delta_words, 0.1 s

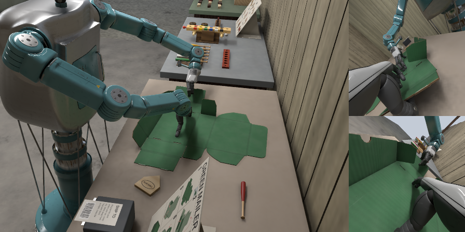R 58 780 1157, 2 100 2, 30 -3 95, 96, tips 15 -37 105, 21 129 107, 4 130 108. L 96 752 1385, -3 96 -27, 11 27 96, 28, tips 15 -17 107, 16 -77 107, 6 -43 74. Base. Camera 777, 1 53 85, 100 -3 0

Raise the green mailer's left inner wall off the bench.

R left 5 down 18 near 2 tipnear 1 tipleft 1t501507506i500500500m501490506 L left 5 up 42 near 25 tipnear 4 tipleft 1t501500500i500500499m500500500 B500500500
